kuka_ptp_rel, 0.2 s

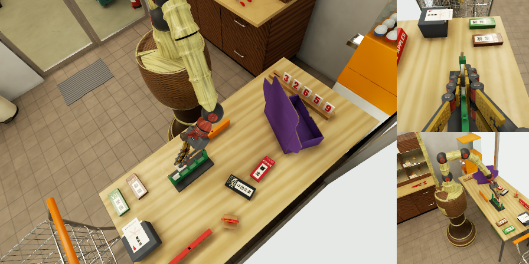R joints 39 1 79 68 -73 46 -46, 337 -489 980, -29 -66 -70, -92 40 0, 5. Torso joints 347. Base. Camera 669 -669 1870, -33 34 -88, 87 48 -14

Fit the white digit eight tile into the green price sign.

PTP_REL {A1 0.09, A2 0.59, A3 0.20, A4 -0.47, A5 -0.36, A6 -0.14, A7 0.41}
GRIP(0.0)
